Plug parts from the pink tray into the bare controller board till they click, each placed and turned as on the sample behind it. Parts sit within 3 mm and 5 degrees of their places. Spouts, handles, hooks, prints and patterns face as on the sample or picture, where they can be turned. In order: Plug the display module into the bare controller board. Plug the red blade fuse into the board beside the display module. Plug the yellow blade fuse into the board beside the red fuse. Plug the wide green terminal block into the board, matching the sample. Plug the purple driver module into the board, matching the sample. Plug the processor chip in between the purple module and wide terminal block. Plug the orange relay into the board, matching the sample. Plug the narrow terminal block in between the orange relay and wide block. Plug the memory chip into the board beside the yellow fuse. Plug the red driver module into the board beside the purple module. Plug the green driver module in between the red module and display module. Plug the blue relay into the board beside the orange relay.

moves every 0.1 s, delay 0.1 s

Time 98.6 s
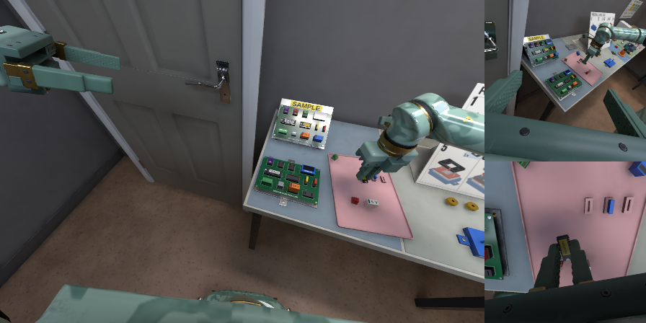C552 R587616324500600500600500493015e625548264 L448539323588536530537484409110e363551254

R461500503501543500500
R461500503501543500500
R461499503500544500500
R462499504500543500500
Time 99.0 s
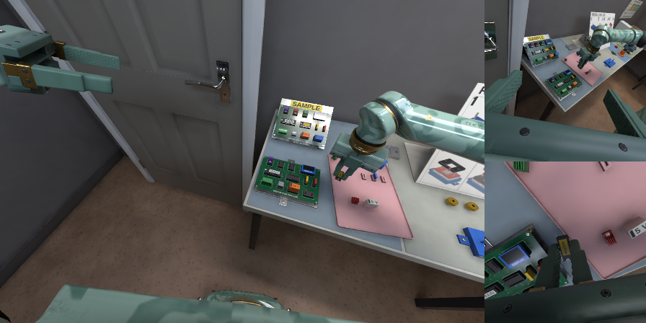C552 R571616326500600500576500435015e618552273 L448539323588536530537484409110e363551254

R462500505500543500500
R462500504501543500500
R464499503501541500500
R467499503500537501500
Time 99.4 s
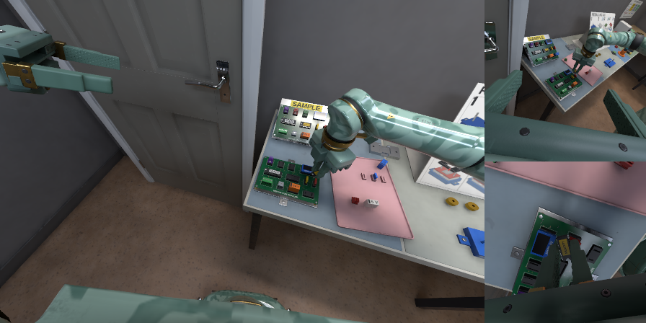C552 R554616328500600500522500403015e609558281 L448539323588536530537484409110e363551254

R473500503500531501500
R479502502500524500500
R486505501500516500500
R491508500501510500500
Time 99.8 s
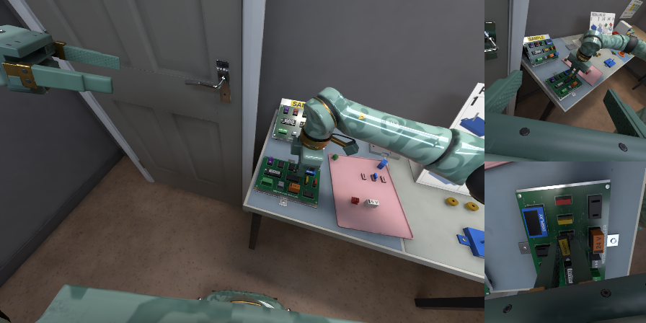C552 R543617329500600500476500403015e600562286 L448539323588536530537484409110e363551254

R496509500
R499508499500501500500
hold
R500501500
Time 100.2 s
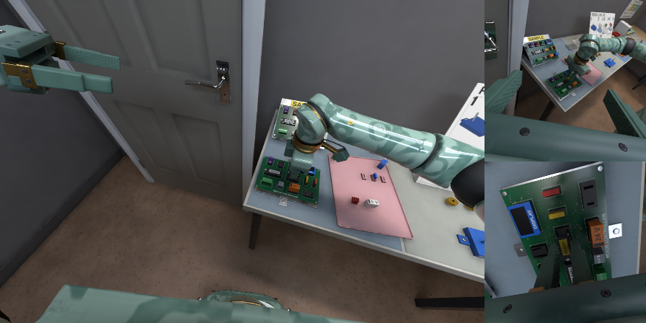C552 R540620329500600500468500405015e598565287 L448539323588536530537484409110e363551254

hold
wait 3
R501499499
hold
hold
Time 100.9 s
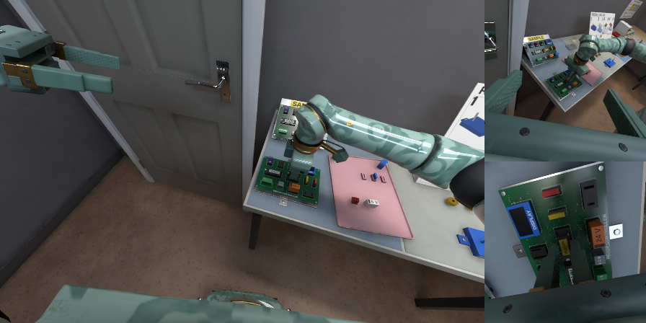C552 R540621329500600500468500405015e598565287 L448539323588536530537484409110e363551254

hold
R501502500
R502504499
hold
R500502499
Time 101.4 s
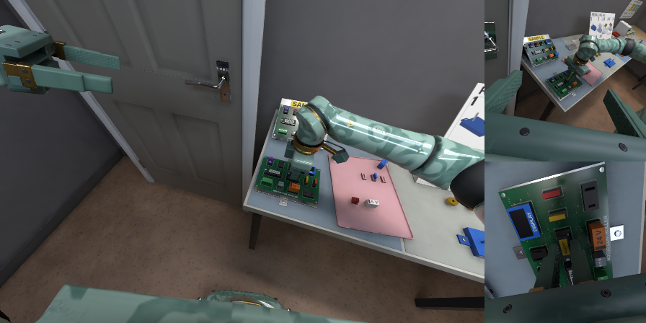C552 R541622329500600500468500405015e598566286 L448539323588536530537484409110e363551254

R500502500
R500502500
hold
hold
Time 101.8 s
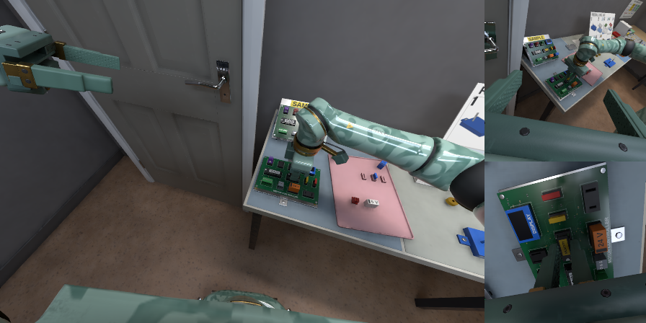C552 R541622329500600500468500405015e598566286 L448539323588536530537484409110e363551254

R500499499
R500498500
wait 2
R500501499
R500503499
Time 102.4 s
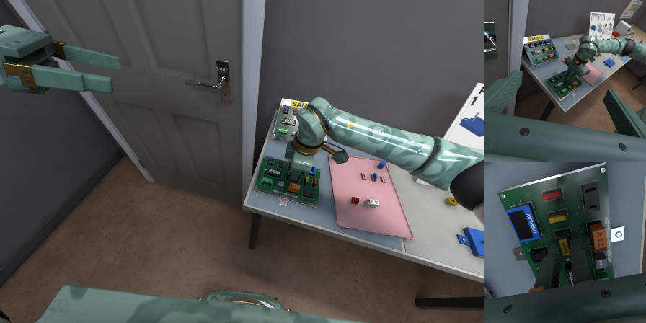C552 R541622329500600500468500405015e598566286 L448539323588536530537484409110e363551254

R500505499
R500508500
R500510500
R500513499
